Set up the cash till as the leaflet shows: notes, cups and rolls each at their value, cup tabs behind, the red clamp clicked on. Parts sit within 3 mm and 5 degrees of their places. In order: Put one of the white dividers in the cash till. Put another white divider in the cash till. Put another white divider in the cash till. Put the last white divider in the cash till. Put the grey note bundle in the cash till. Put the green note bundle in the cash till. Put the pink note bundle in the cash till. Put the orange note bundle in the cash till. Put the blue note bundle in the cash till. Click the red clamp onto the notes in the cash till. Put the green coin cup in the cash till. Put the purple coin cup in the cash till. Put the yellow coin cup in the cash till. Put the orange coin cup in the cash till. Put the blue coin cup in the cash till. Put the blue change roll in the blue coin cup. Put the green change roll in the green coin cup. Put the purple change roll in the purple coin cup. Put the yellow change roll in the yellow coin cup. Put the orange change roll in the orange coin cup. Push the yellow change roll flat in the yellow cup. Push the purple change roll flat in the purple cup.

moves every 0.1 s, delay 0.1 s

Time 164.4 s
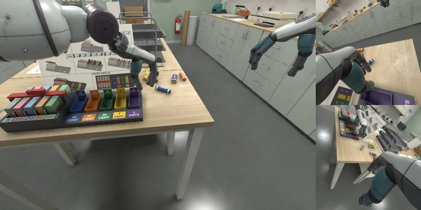C539 R600549367501600500415501552089t521503653i530612654m506612655e668530261 L491571378502600500427501431031t521468653i530417655m505416655e374510294 E493539

L546518533502484500500e548493531
L540519528503486500500e543498526
L528517519503490500500e531501518
L516512512502494500500e519503511
L507506506e509502505
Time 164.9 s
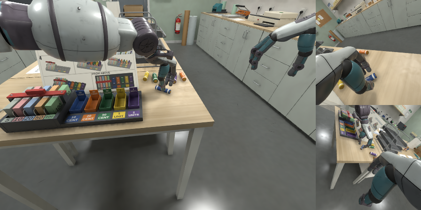C539 R600549367501600500415501552089t521503653i530612654m506612655e668530261 L511580392501600502446503416031t521468653i530417655m505416655e397508309 E493539

hold
hold
hold
L500506500501499500500
L500511501
